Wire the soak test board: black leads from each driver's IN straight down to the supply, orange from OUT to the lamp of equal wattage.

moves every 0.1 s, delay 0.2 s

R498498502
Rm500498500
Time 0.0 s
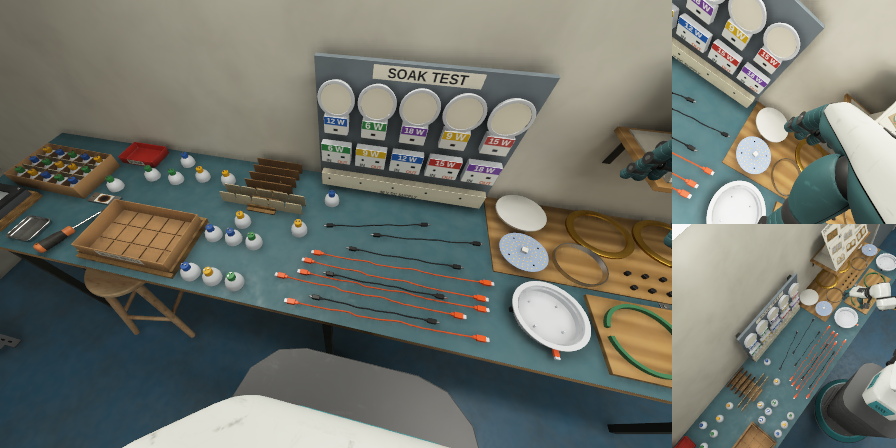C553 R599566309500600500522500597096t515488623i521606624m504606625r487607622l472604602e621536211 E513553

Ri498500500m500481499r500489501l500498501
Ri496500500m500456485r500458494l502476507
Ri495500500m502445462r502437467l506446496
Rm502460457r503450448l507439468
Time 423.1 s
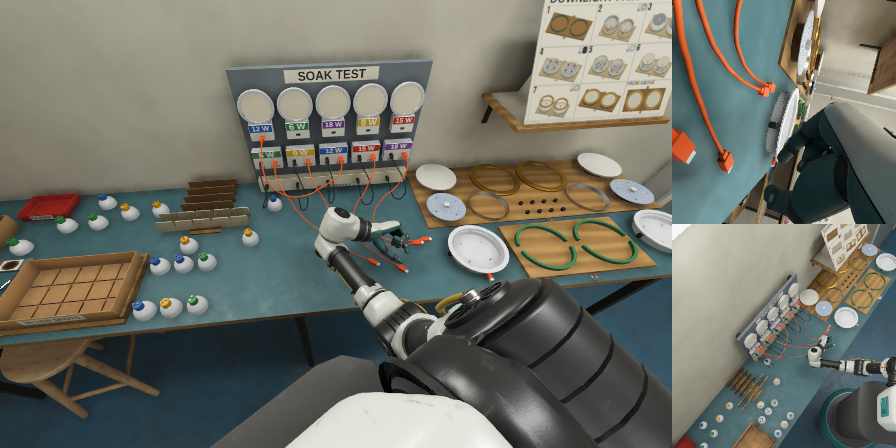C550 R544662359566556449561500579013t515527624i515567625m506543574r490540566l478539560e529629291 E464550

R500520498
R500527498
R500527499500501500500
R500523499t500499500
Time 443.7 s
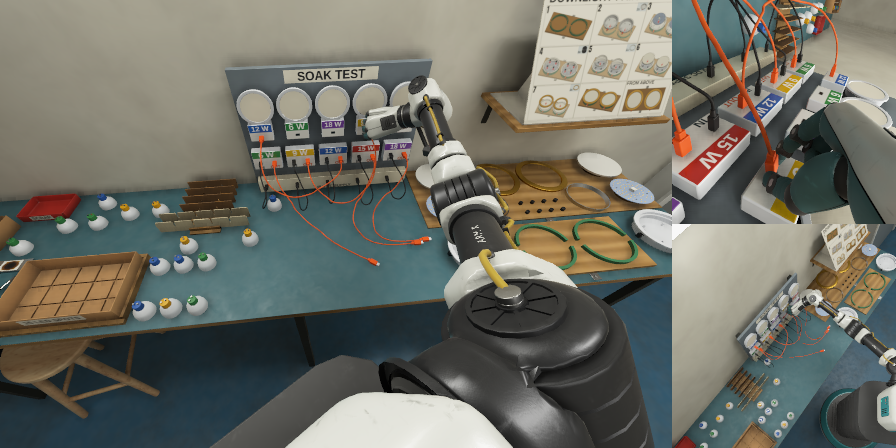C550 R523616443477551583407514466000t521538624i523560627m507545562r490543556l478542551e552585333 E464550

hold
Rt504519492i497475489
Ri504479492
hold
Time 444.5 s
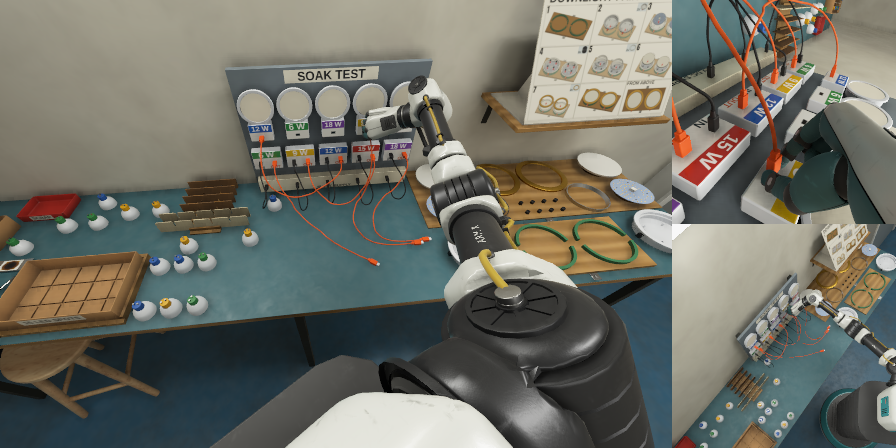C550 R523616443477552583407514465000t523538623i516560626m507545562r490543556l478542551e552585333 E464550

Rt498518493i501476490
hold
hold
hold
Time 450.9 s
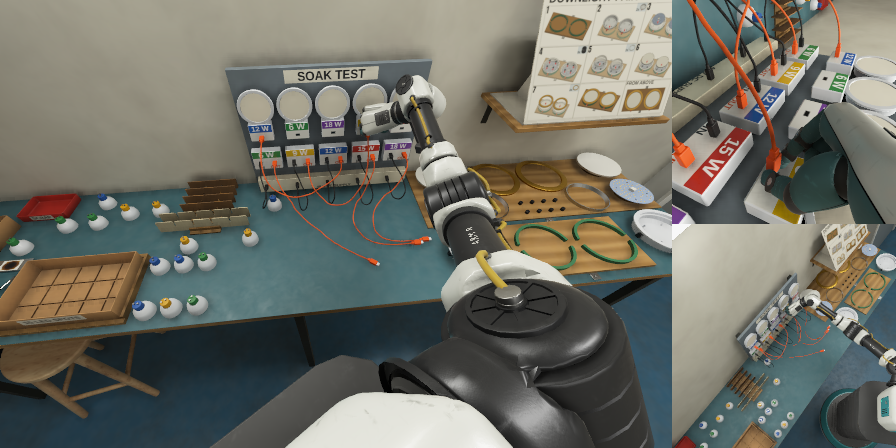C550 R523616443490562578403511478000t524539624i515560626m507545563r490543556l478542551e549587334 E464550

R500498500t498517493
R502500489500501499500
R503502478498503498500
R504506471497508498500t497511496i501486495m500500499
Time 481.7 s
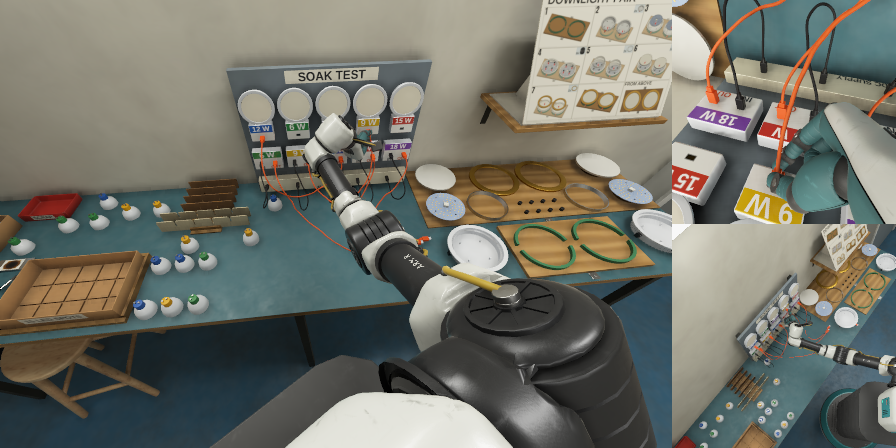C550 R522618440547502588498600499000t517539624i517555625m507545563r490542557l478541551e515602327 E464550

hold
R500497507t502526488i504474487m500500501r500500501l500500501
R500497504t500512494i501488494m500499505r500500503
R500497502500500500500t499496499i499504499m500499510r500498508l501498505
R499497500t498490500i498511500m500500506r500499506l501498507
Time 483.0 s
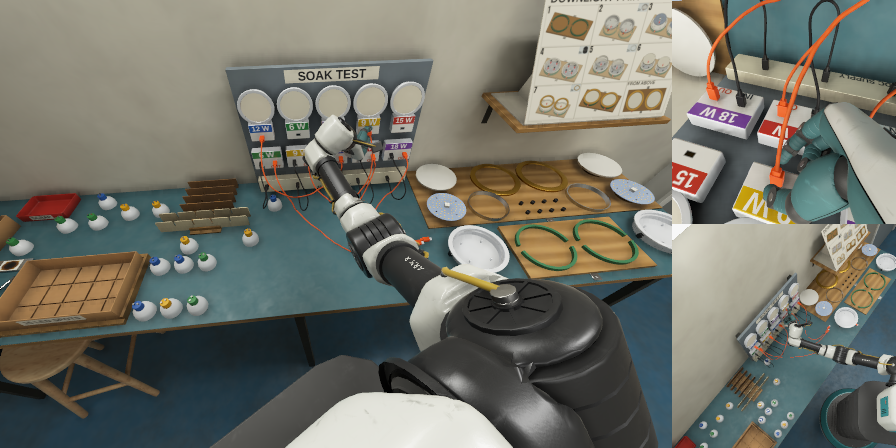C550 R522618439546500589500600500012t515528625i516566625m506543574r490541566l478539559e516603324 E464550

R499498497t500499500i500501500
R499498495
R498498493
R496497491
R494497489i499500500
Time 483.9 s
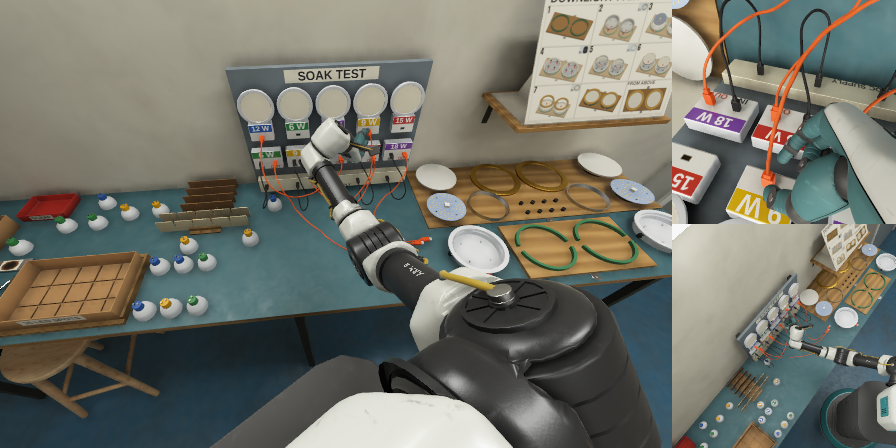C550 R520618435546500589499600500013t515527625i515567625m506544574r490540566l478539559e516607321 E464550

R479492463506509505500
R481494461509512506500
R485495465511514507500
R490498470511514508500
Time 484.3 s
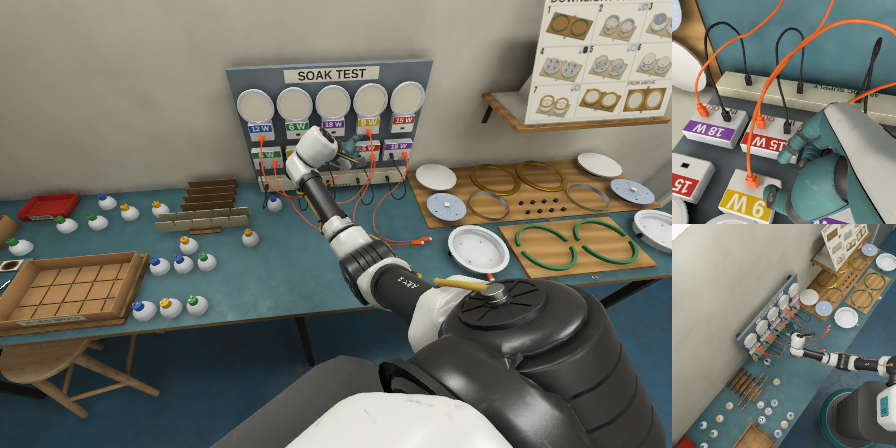C550 R513616423553498585495600505013t515527625i515567625m506544574r490540566l478539559e512613313 E464550

R494500474511514508500
R496501477512514508500
R498502478512514508500
R499502480511513508500
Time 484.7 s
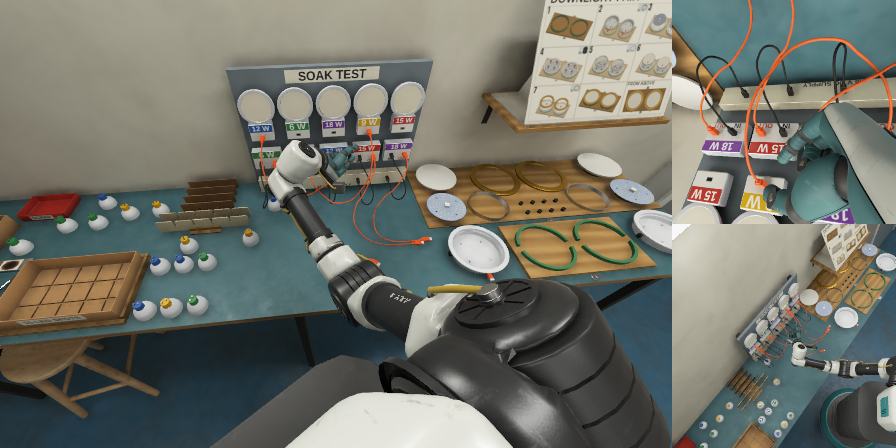C550 R509616410569493572487597522013t515527625i515567625m506544574r490540566l478539559e508617306 E464550

R501503481511513508500
R501503482512513508500
R502503484512513507500
R503504485512514507500
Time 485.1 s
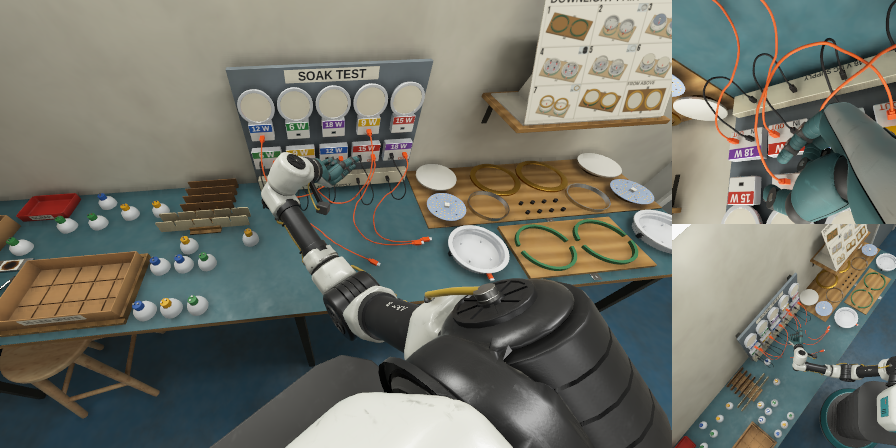C550 R509617401583491555482589541013t515527625i515567625m506544574r490540566l478539559e506620302 E464550

R503505485512514507500
R503505485512513507500
R504505485512513508500
R505505485512513508500
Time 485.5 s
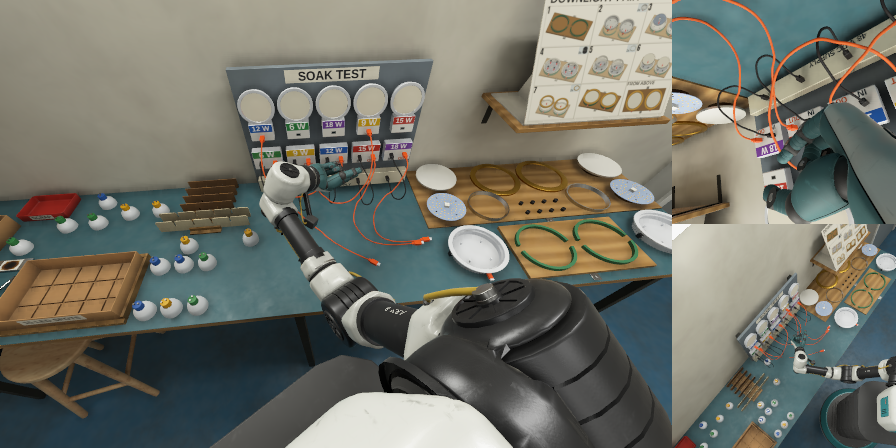C550 R511620394593493536483579560013t515527625i515567625m506544574r490540566l478539559e505621299 E464550

R505505486512513507500
R505505486512513507500
R505506486512513507500
R505507487512513507500
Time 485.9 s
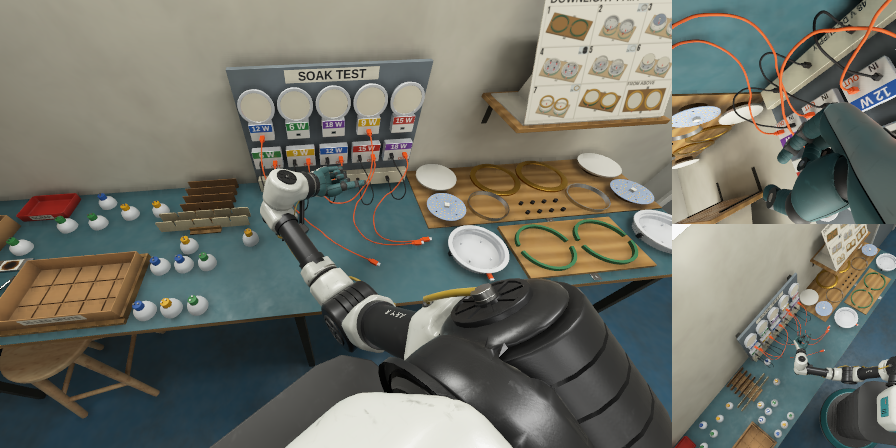C550 R513623388598499517488565575013t515527625i515567625m506544574r490540566l478539559e505621298 E464550

R506507487512513507500
R506507487513514507500
R506507488512513507500
R506508488512513507500
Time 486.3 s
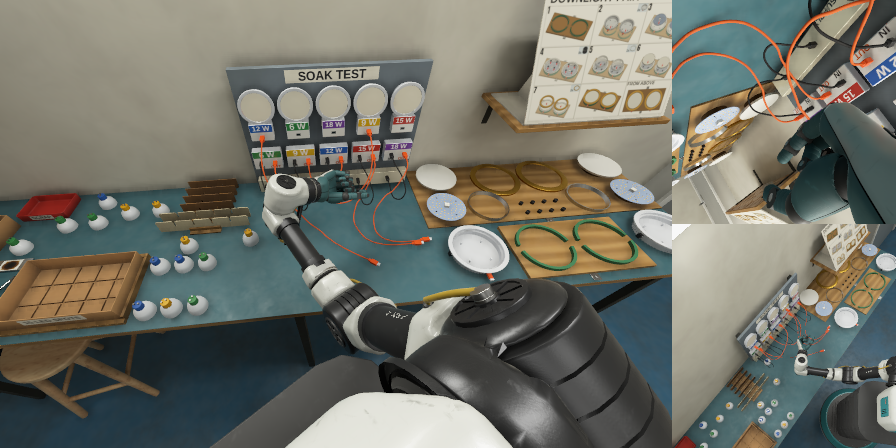C550 R515627382600508499497550587013t515527625i515567625m506544574r490540566l478539559e506622297 E464550

R506509488512513507500
R506510488512513507500
R506510488512513506500
R506511487513513506500
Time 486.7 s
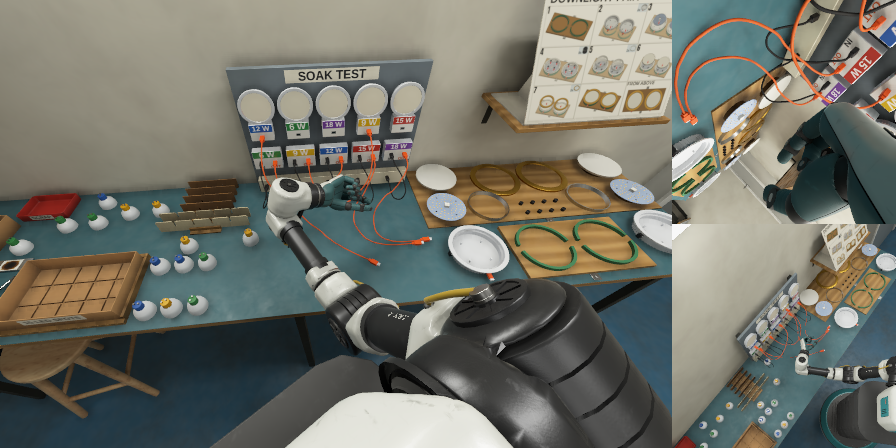C550 R518631377596520482511534594013t515527625i515567625m506544574r490540566l478539559e507623297 E464550

R506513488513513507500
R506515488512514507500
R506517488512514507500
R506522488512513507500
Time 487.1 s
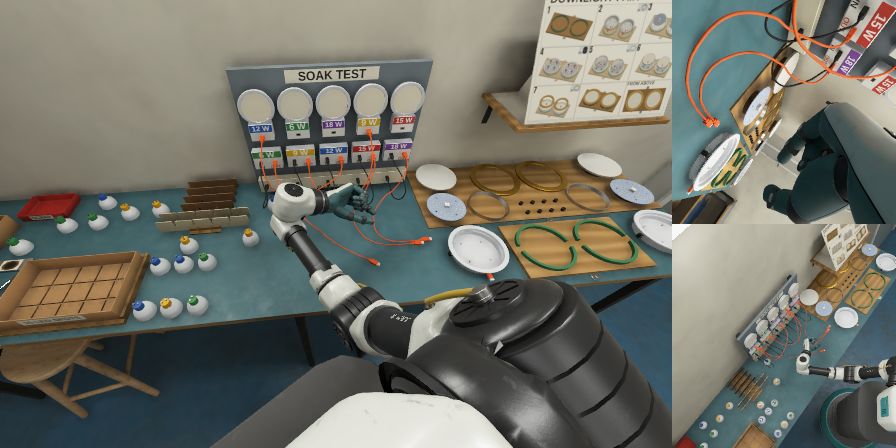C550 R520638371589533469526518595013t515527625i515567625m506544574r490540566l478539559e509624296 E464550

R507527488512512506500
R506532488511511506500
R505533490509509505500
R503528493505505504500
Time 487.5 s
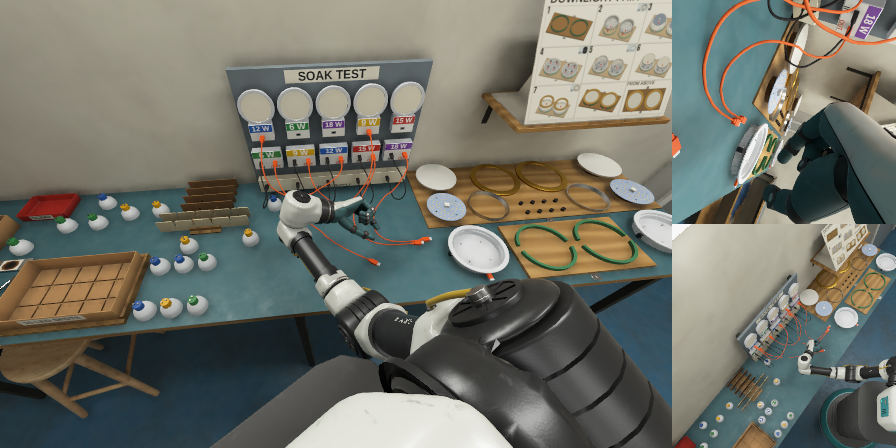C550 R523648366578548460543505590013t515527625i515567625m506544574r490540566l478539559e512625295 E464550

R501520495503502502500
R500510497501501501500
hold
hold
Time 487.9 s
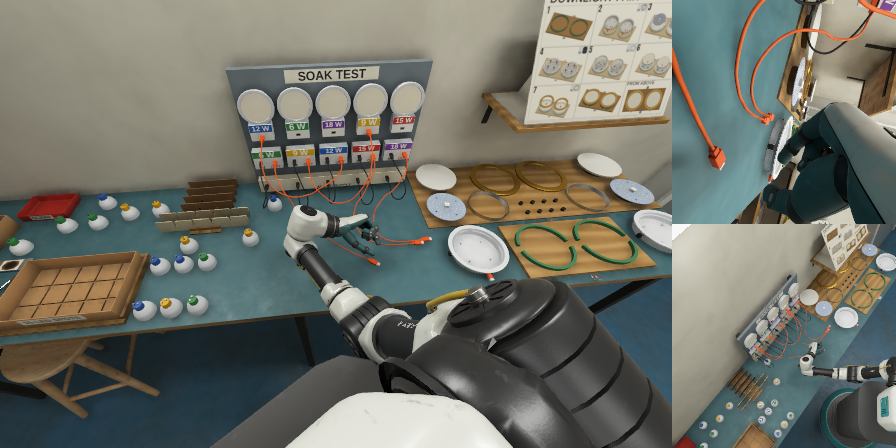C550 R524661364572556458551500586013t515527625i515567625m506544574r490540566l478539559e513626293 E464550

hold
hold
R500509499
R500521499501501500500
R499528499
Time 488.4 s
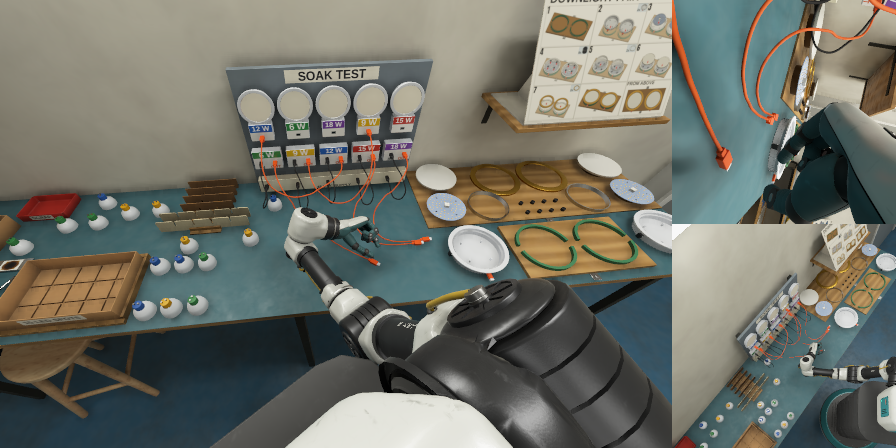C550 R524662363571556458551500586013t515527625i515567625m506544574r490540566l478539559e513626293 E464550

R499528500
R499523499
R500515499
R500507499
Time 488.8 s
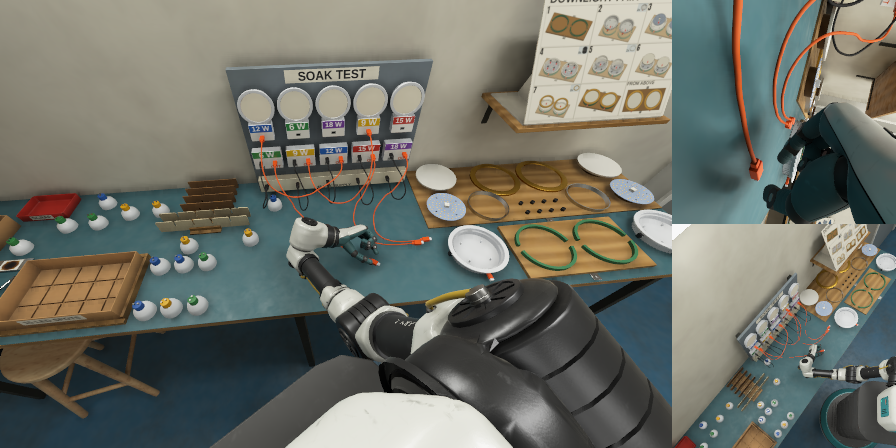C550 R524673364571556457552500586013t515527625i515567625m506544574r490540566l478539559e511625294 E464550

hold
hold
Rt502506500i501495500
hold
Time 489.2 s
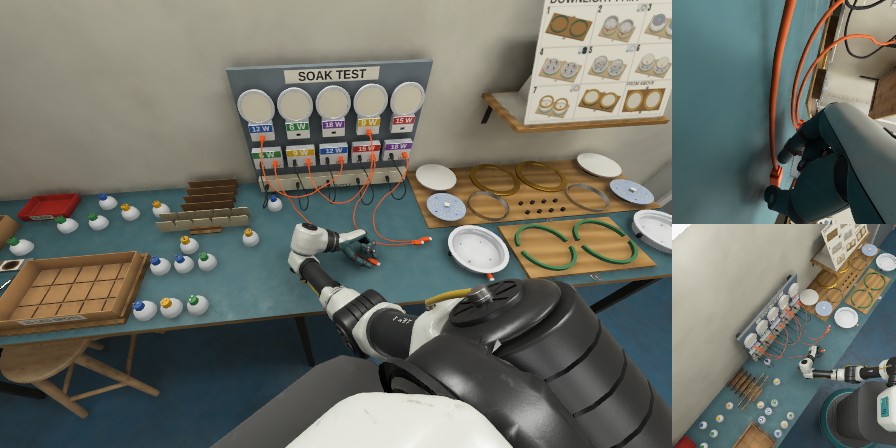C550 R524677364571556458552499586013t514527624i515567625m506544574r490540566l478539559e511624296 E464550

Ri501494500
Rt501506500i501493500
Rt501506500i501492500
Rt501506500i501491499
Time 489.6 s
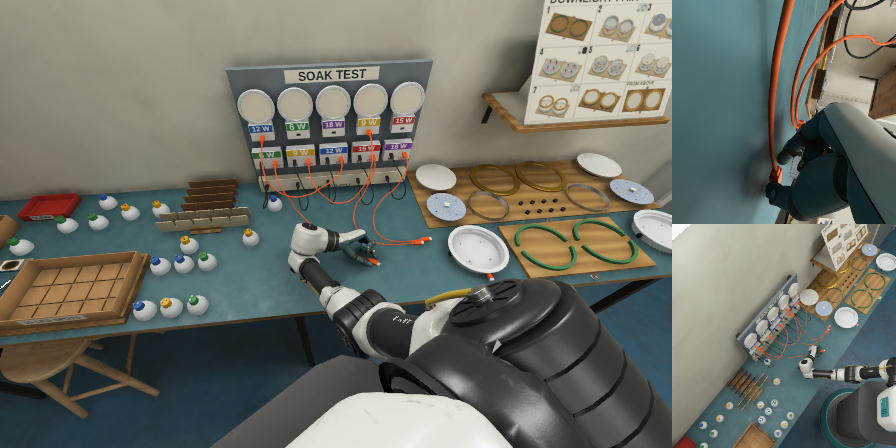C550 R524677364571556458552499586008t514531625i515565626m506544574r490540566l478539559e511624296 E464550

Rt501506500i502489499
Rt501502499i501491498
Rt501508497i502486496m500500499r500500499l500500499
Rt502514494i503480492m500500497r500500497l501500497
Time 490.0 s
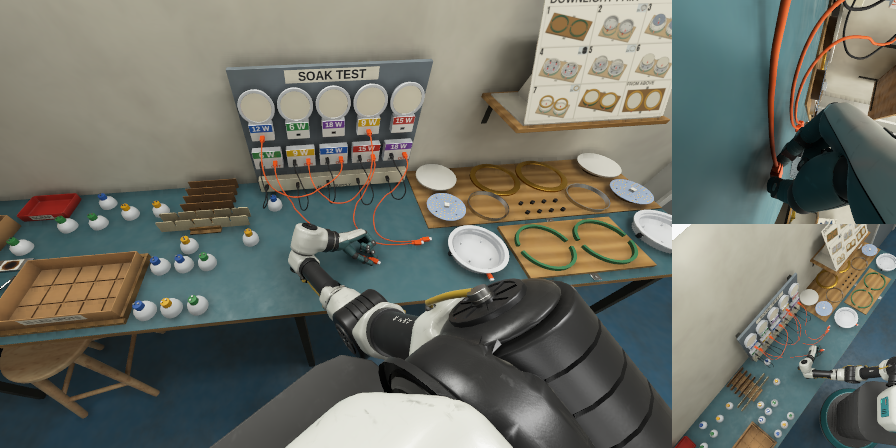C550 R524677364571556458552499586002t514536625i515562627m506544574r490540566l478539559e510624296 E464550

R500499497t502518493i504477491
R499489498m500500497r500500497l501501497
R498476500499498500500m500500497r500500497
R495462505499493500500t502513496i503484495m500500497l500500498
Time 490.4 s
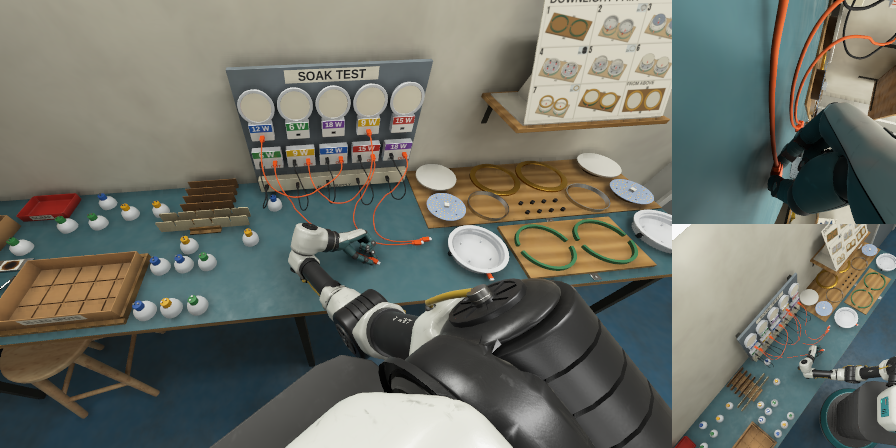C550 R524677364571556458552499586000t514537624i515560627m506544572r490540563l479539557e511624295 E464550

R493455509499488501500t501508498i502488497m500500497r500500497l500500498
R491454511499484501500t501509498m500500497l500500498
R491457511499482501500t501510497m500500497r500501497l500501498
R490460511499481501500i502489497m500500497l500501498
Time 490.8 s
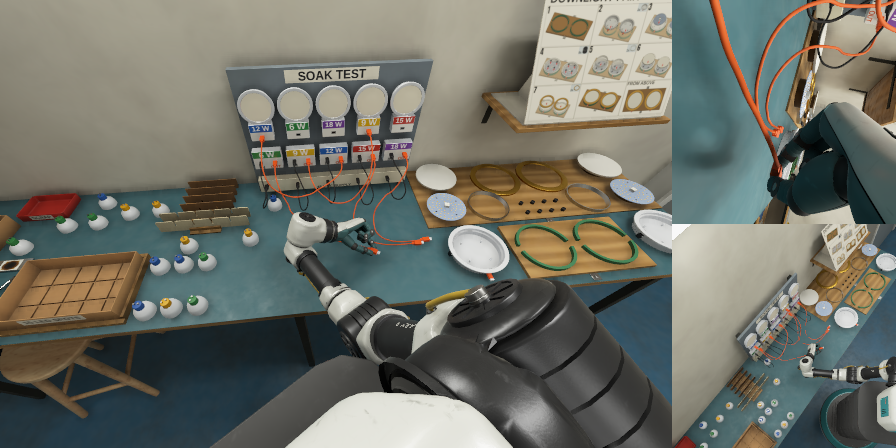C550 R522663366574556464543501590001t515536625i516560627m506544568r490540560l479540554e513626292 E464550

R490464511499481501500m500500497
R490467511499481501500t502511497m500501498r500501499l500501499
R490468511499480501500i501489496r499502499
R489470511499480501500
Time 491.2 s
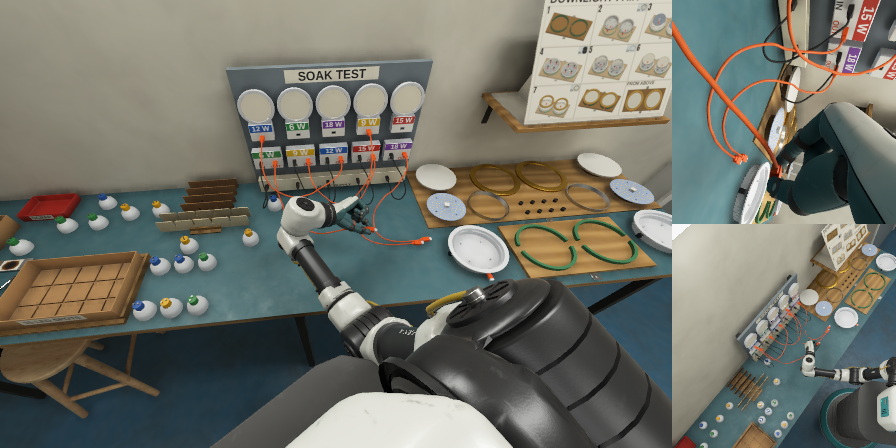C550 R518647373580557484517503598001t514536625i516560627m506544565r490541557l478541552e514628289 E464550

R488470512499480502500
R488471512500481502500
R488472512500481501500i502488496
R487474512500480501500i502489497
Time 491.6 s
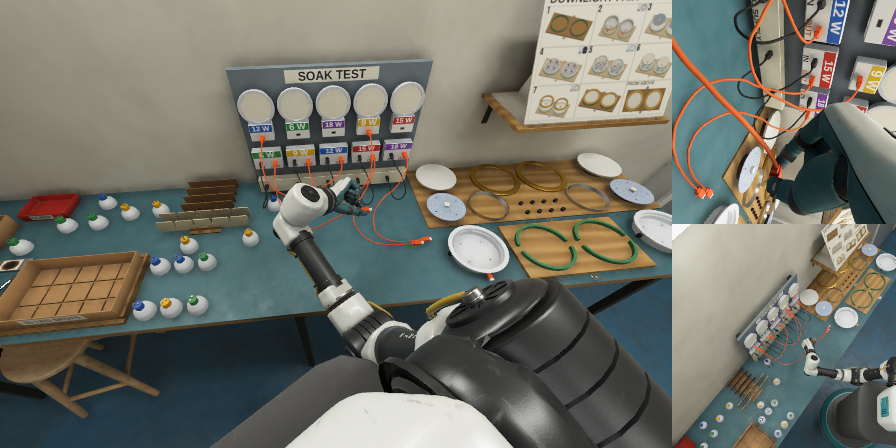C550 R514635379580559507488505599002t515535625i516560627m506545564r490542556l478542551e514629287 E464550

R486475513500480501500t502512496
R486475514501480501500
R485476514501481501500t502513496i502486496m500500499
R485479514501481501500t502514495i502484494
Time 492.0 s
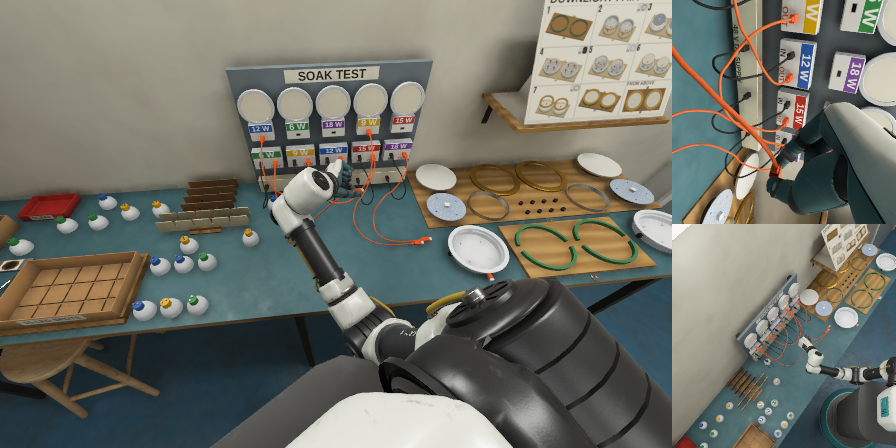C550 R508624385574561529460504592002t515536625i516560627m506545564r490542556l478542551e515628289 E464550

R484480515501480501500t502515495i502482494r500501499
R483481515501480500500t502517494i502481493
R482482515501481500500t503519493i503480492
R482485516501481501500
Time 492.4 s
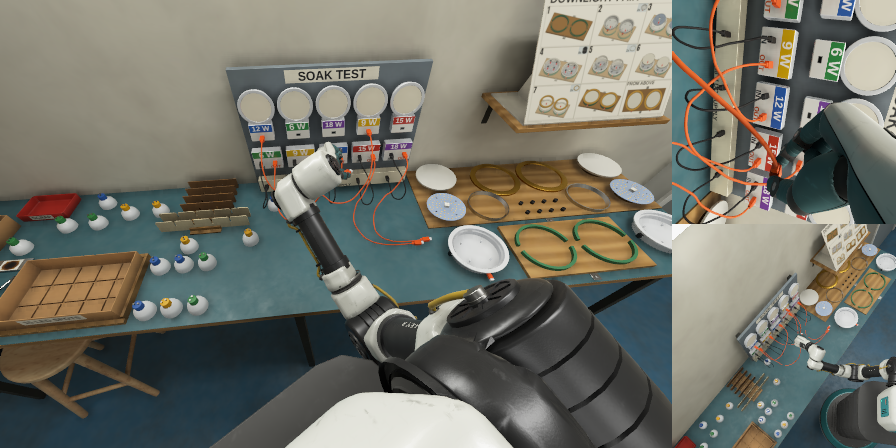C550 R501615393562561550436503577001t515536625i516560627m506545563r490543556l478542551e517627294 E464550

R481486517501480501500
R481488518501480500500
R481490519501480501500
R481494519501480501500
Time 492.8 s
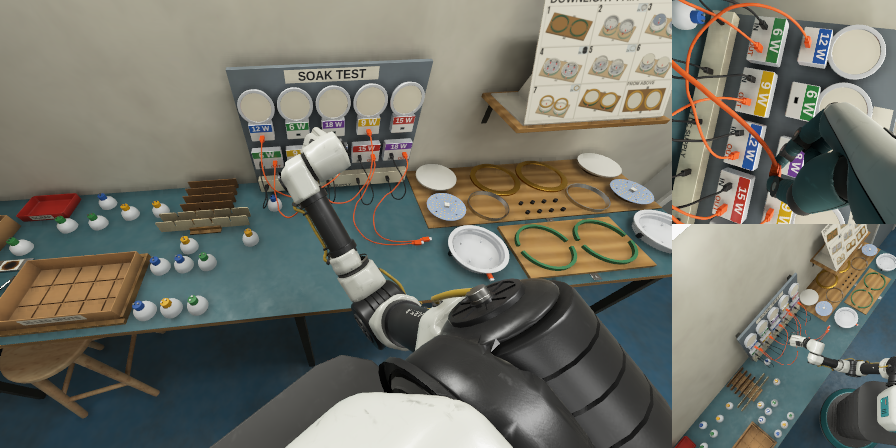C550 R493609401545560566417502555001t515536625i517559627m506545563r490543556l478542551e519624301 E464550

R480496519501480501500
R480499520501481501500
R480501521501481501500
R480506522501480501500
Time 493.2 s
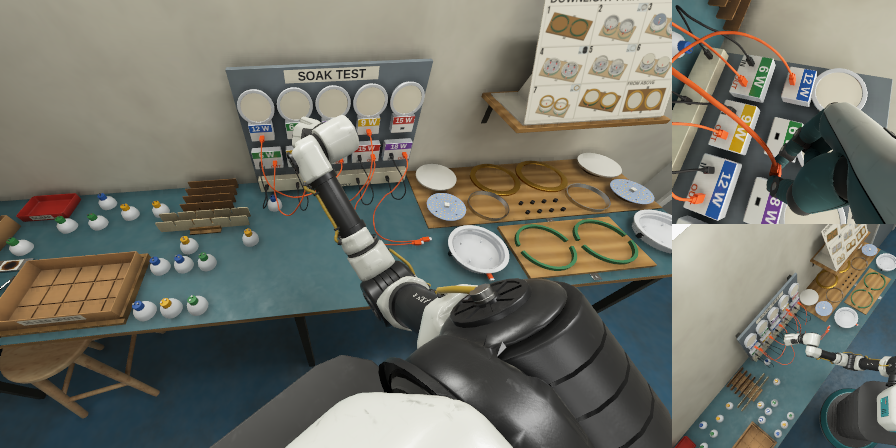C550 R484607410524559577404501529001t515536625i517559627m506545563r490543556l478542551e524619309 E464550

R480510523501480501500
R483515525501482501500
R486516524501486501500
R490515520501491501500
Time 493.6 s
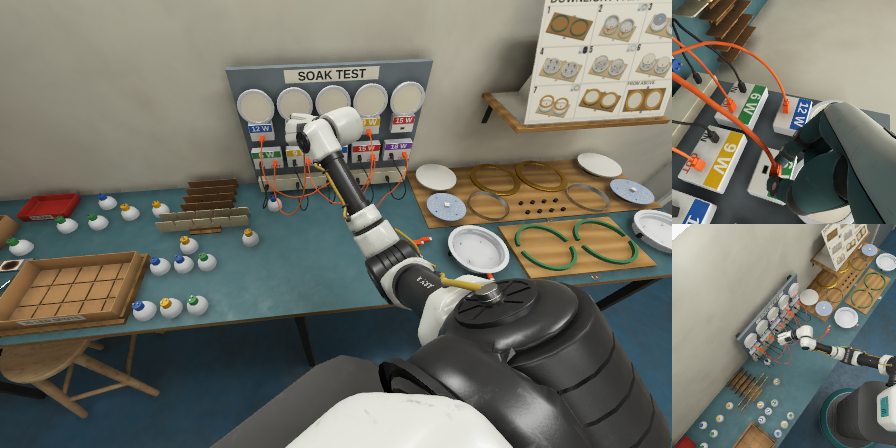C550 R474610420501558581400500501001t515536625i517559627m506545563r490543556l478542551e525612317 E464550

R494511514501495501500
R497506507
Rt503514495i501485495l500500499
Rt503509497i500490497
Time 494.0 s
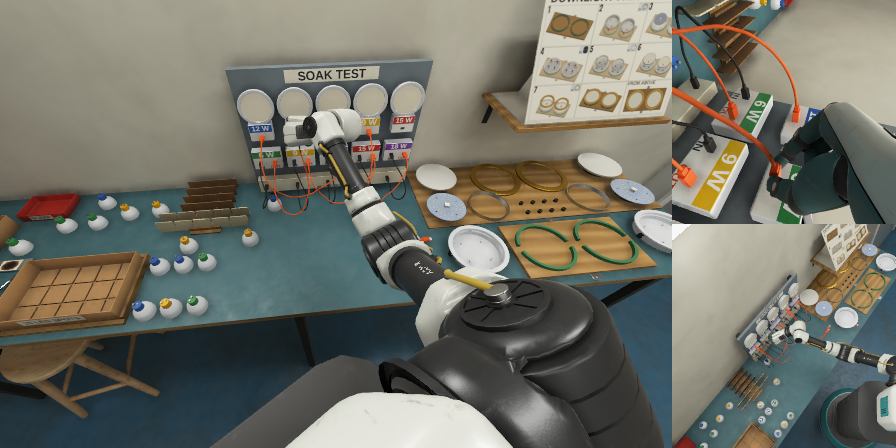C550 R469616429488557581401499486001t515536625i517559627m506545563r490543556l478542551e523606322 E464550

hold
Rt502510497l501500501
Rt501511497r500500501
R500498499
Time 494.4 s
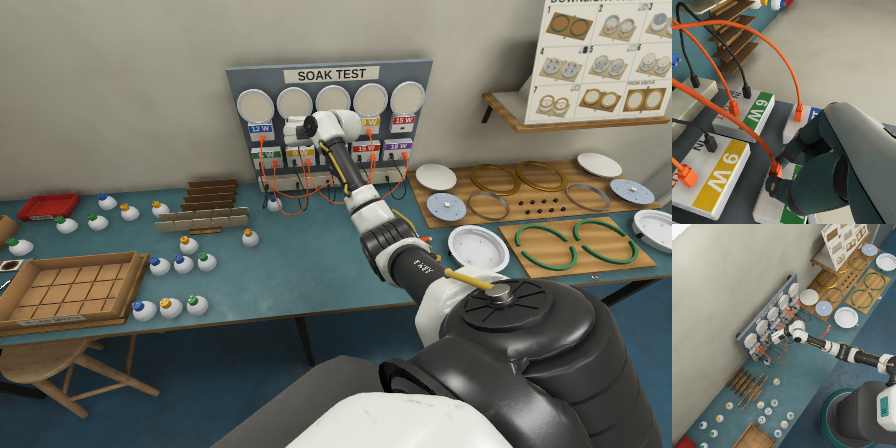C550 R469617430488557581401499486002t517536625i516560627m506545563r490543556l478542550e523606323 E464550

R500497501499499497500t501512496i502488496
R499497504499498494500r500500499
R498496504500498496500t500512496l500500499
R499498503
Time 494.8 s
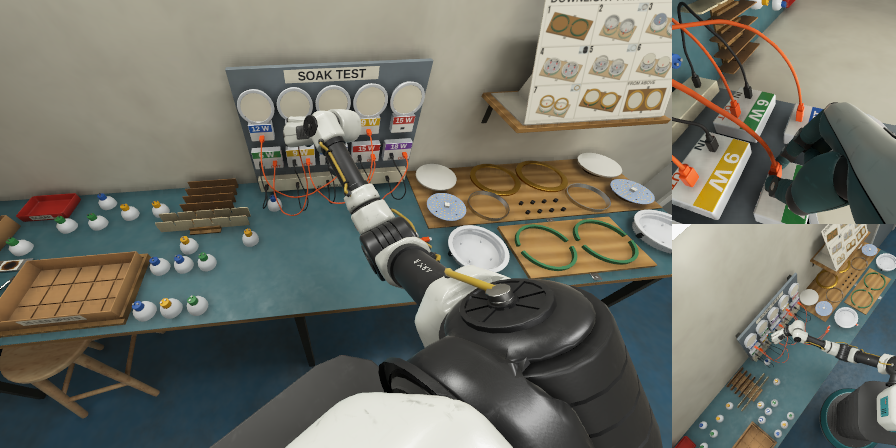C550 R469617431488558581401500485001t517536625i516560627m506545563r490543557l478542551e522605324 E464550

R500498503
R500498504
R500497503500500500500t501512496i502487496
Rt501515495i502485495
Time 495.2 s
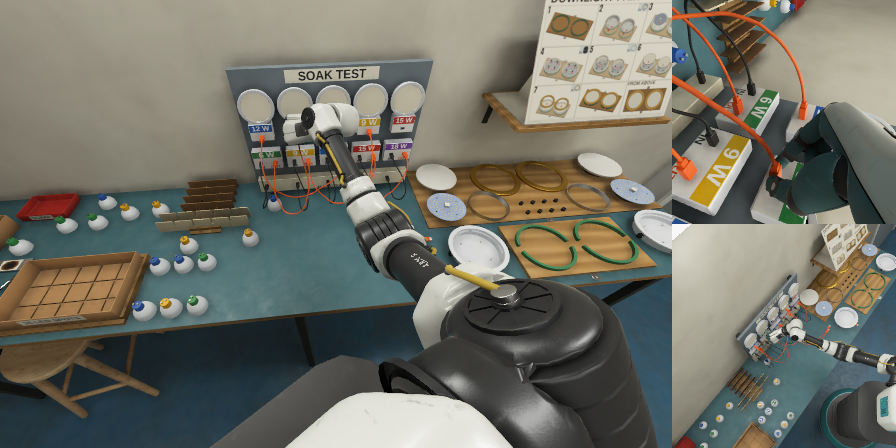C550 R469617433489559580401504484001t516536624i516560626m506545563r490543556l478542551e520602326 E464550

Rt500517494i502483494
Rt501518493i503481493
Rt501520492i504479492
Rt501522491i504477491
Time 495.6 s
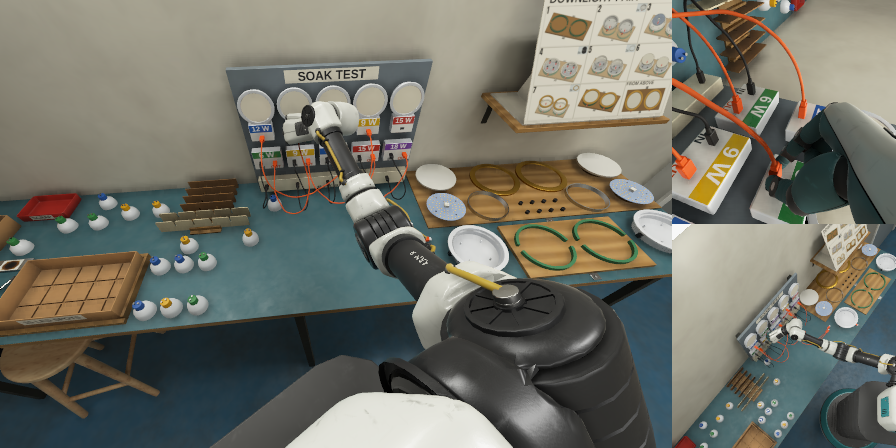C550 R469617434489559580401504483001t517536624i516559626m506545563r490543556l478542551e519601327 E464550

Rt500521492
hold
hold
hold
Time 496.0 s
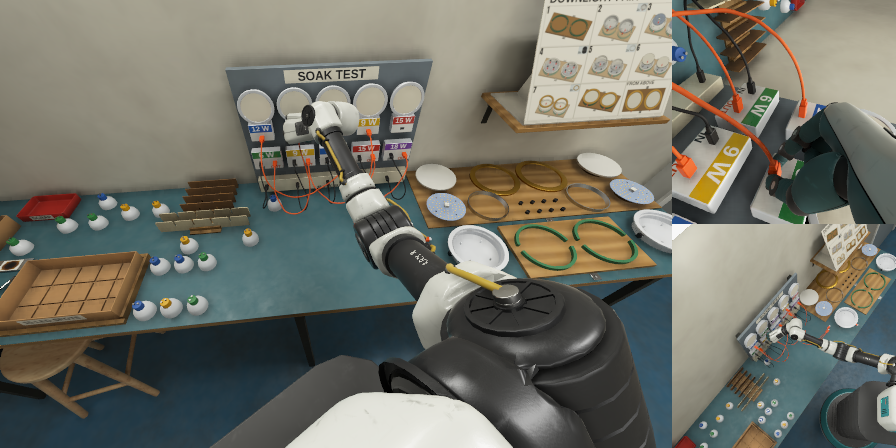C550 R469617434489559580401504483000t517537624i519560627m506545563r490543556l478542551e519601327 E464550

hold
hold
R500498502500500506500t501524490i501474489
R501497504499500511500t502526489i502472488
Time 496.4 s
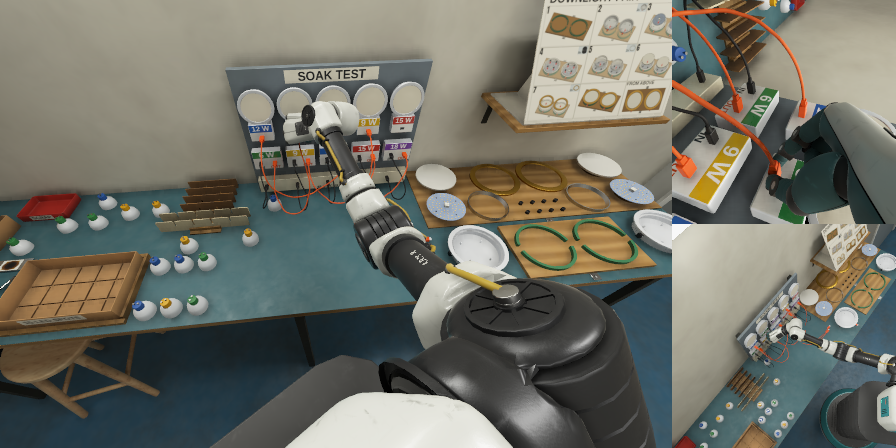C550 R469617434489559580401504483000t517537624i519560627m506545563r490543556l478542551e519601327 E464550

R501498506499500509500i502472487
R500498507
R499498508
R499499509
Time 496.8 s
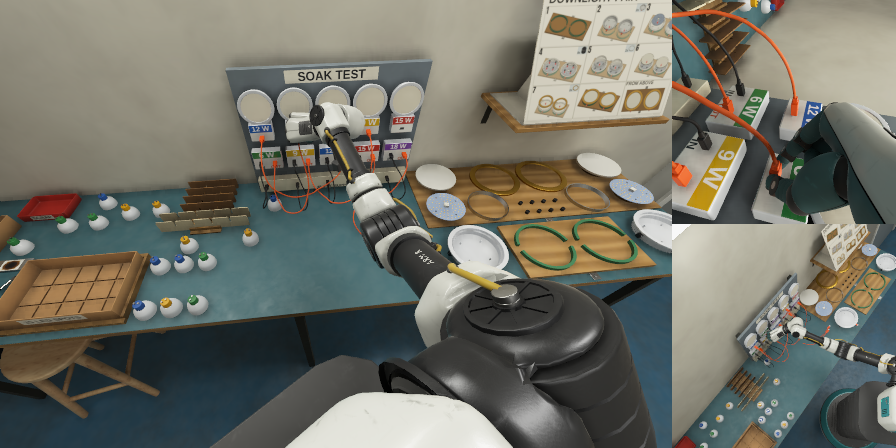C550 R469616435482559579402493483000t517537624i516559626m506545563r490543556l478542551e522601328 E464550

hold
hold
hold
hold
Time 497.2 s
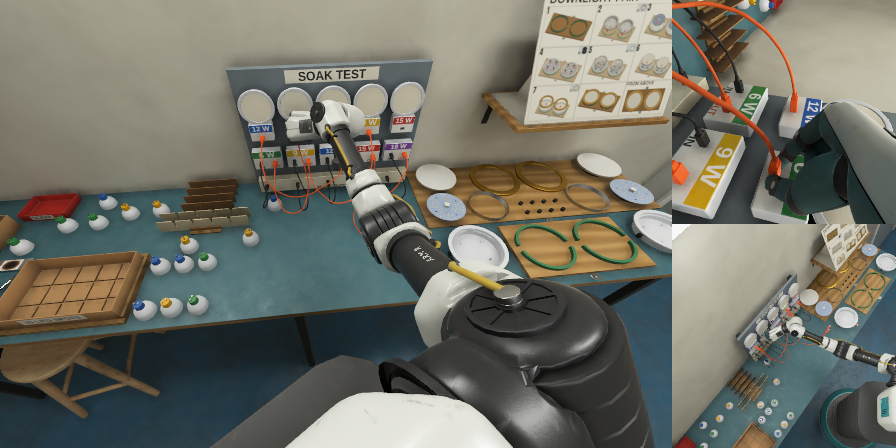C550 R469616436482559579402492483000t517537624i516559626m506545563r490543556l478542551e522599329 E464550

hold
hold
hold
hold
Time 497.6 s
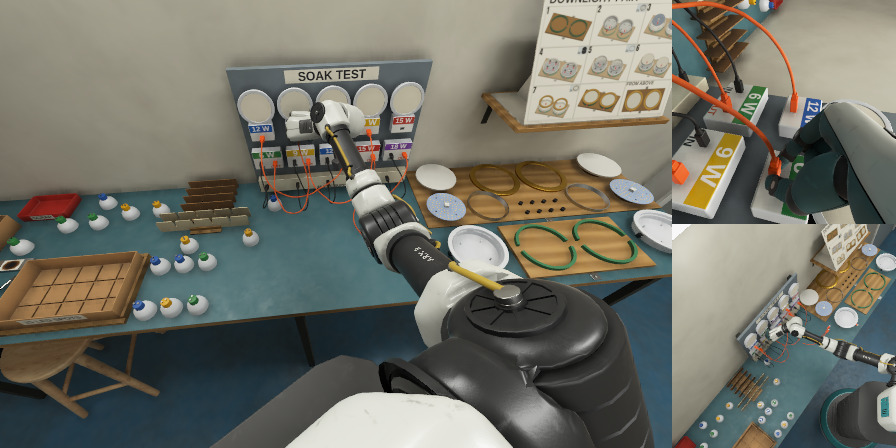C550 R469616436482559579402492483000t517537624i516559626m506545563r490543556l478542551e522599329 E464550

hold
Rt500526489
hold
R500499504501501499500t501531485i506468484
R500498505501500497500t501532484i506467483
R500498506501500496500t501533484i506466483
R500499508t501532485
R500500508501501499500
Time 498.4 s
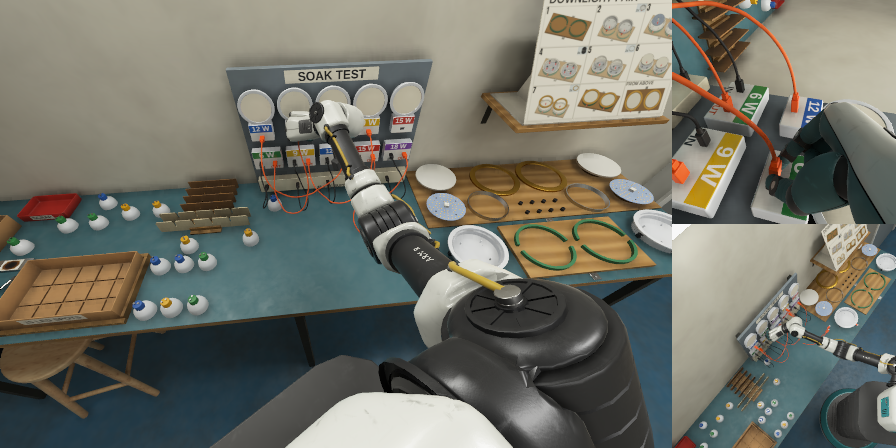C550 R469616437483559579402494483000t517537624i516559626m506545563r490543556l478542551e521599329 E464550

hold
Rt502531485i507465482
hold
hold
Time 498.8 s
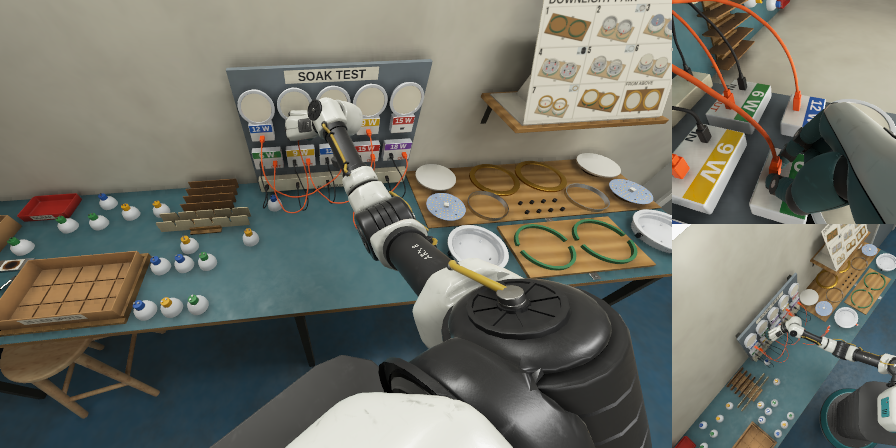C550 R469616438484559579402496483000t517538624i516560627m506545563r490543556l478542551e520598330 E464550

hold
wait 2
R500499504t500517494i503481493
R500498502t499500500i500499500
R500498500500500500500t500498500i500502500
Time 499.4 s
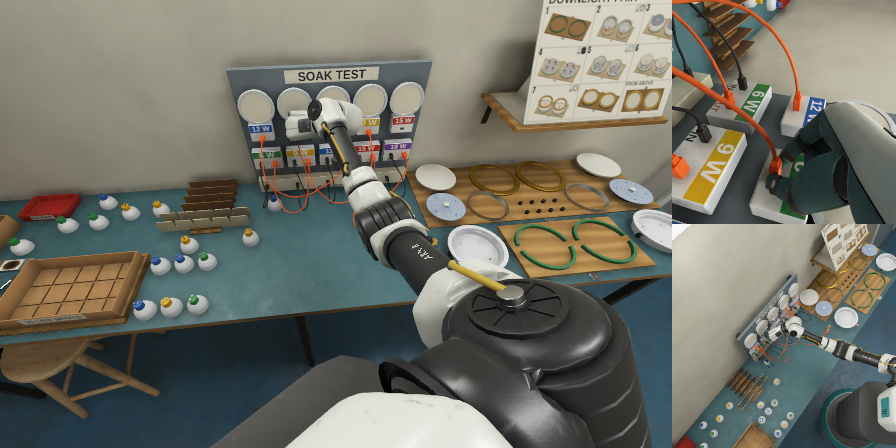C550 R469616438484559579402496483000t517538624i515559626m506545563r490543556l478542551e520598330 E464550

R500498499t500496500i500504500
Rt499492500i499507499m500500502r500499502l500499501
R500499497501501500500t498491500i499506499m500501504r500497503l501498505
R499499494502502499500t497490500i499505498m500499504r500498506l500499504
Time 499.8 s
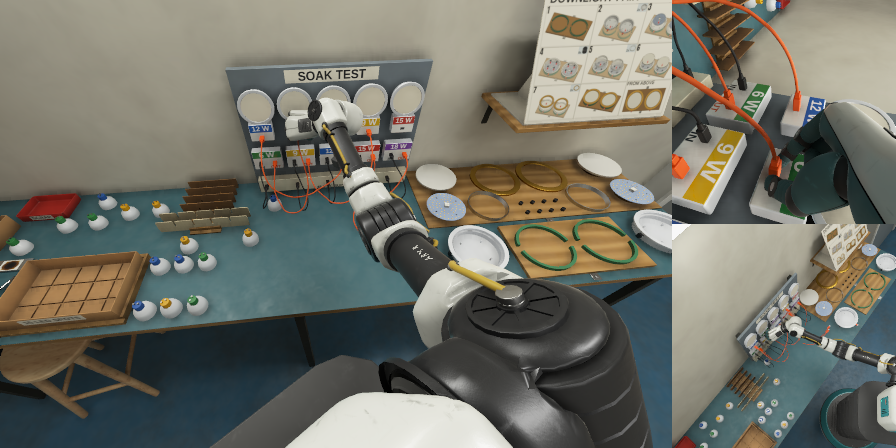C550 R469616437484559579402496483003t518535624i515562627m506545563r490543556l478542551e520598329 E464550

R499500491502503499500t496492500i500500499m500498507r500499504l501498504
R498500489502504499500t498499500i500498500m500499506l501499504
R498500489502504499500t500503501m500501504r500500502l501499504
R499499492t501504500m500500502r500500502
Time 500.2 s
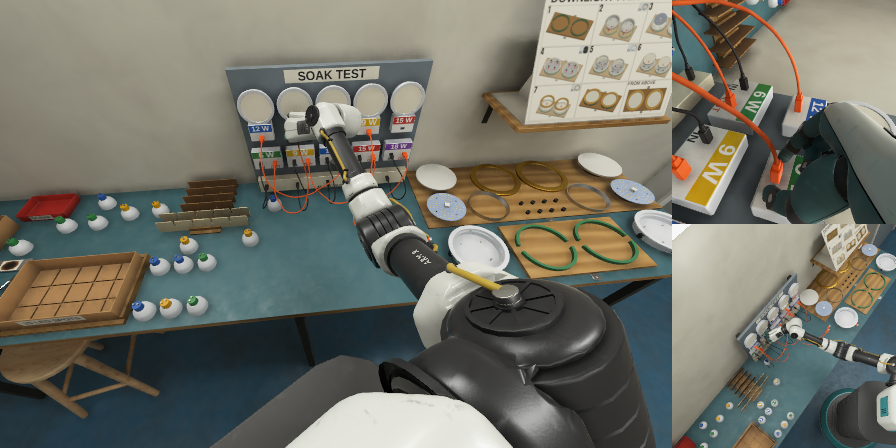C550 R469617435486558581401497485015t515525624i515568625m506544568r490540561l478540555e521601326 E464550

R500498496501501500500m500500502r500500502
Ri500499500r500500502l500500501
Rm500500502r500500502
Rt500504500i501495500r500500502
